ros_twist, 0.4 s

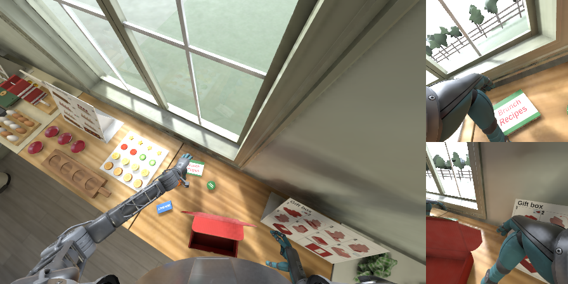R 12 -252 220, 18 51 -84, 94 -34 0, 96, tips 15 -12 123, 24 106 124, 6 106 125, -10 41 66. L 385 151 101, -1 -8 -100, -98 22 -1, 96, tips 15 21 118, 21 -114 119, 4 -115 120, -12 -115 116. Base. Head 0 69. Camera 216 0 964, 36 0 -93, 0 -100 0

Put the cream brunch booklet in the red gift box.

right_twist: {linear: {x: 0.000, y: 0.000, z: 0.000}, angular: {x: 0.00, y: 0.00, z: 0.00}}
right_gripper: {position: 0.096}
right_thumb: {thumb_x: 0.000, thumb_y: 0.000, thumb_z: 0.000}
right_index: {index_x: 0.000, index_y: 0.000, index_z: 0.000}
right_middle: {middle_x: 0.000, middle_y: 0.000, middle_z: 0.000}
right_ring: {ring_x: 0.000, ring_y: 0.000, ring_z: 0.000}
left_twist: {linear: {x: 0.051, y: -0.038, z: -0.062}, angular: {x: 0.00, y: 0.00, z: 0.00}}
left_gripper: {position: 0.096}
left_thumb: {thumb_x: 0.000, thumb_y: 0.000, thumb_z: 0.000}
left_index: {index_x: 0.000, index_y: 0.000, index_z: 0.000}
left_middle: {middle_x: 0.000, middle_y: 0.000, middle_z: 0.000}
left_ring: {ring_x: 0.000, ring_y: 0.000, ring_z: 0.000}
cmd_vel: {linear: {x: 0.000, y: 0.000}, angular: {z: 0.000}}
head: {pan: 0.00, tilt: 0.00}
